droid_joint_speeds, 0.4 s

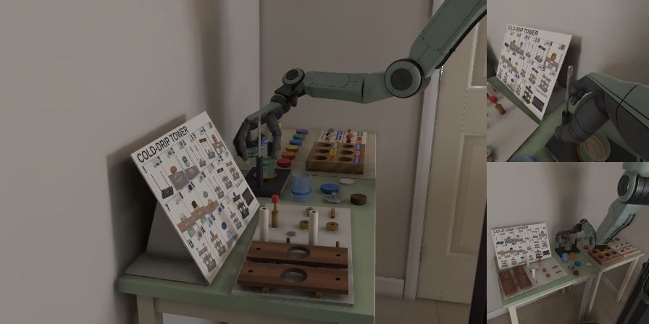R joints 57 26 64 48 -79 -37, 542 -368 126, 17 49 -85, 96 -26 4, 65, tips 19 15 149, 31 99 150, 8 98 150, -13 48 79. Torso joints 781. Base. Camera 1053 879 529, -33 -89 -30, -94 35 -1

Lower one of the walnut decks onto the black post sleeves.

[0.00, 0.02, 0.63, -0.05, -0.44, 0.47, 0.26, 0.000, -0.016, 0.000, 0.000, 0.016, 0.001, 0.000, 0.017, 0.000, 0.000, 0.000, 0.000, 0.000, 0.000, 0.000, 0.000]
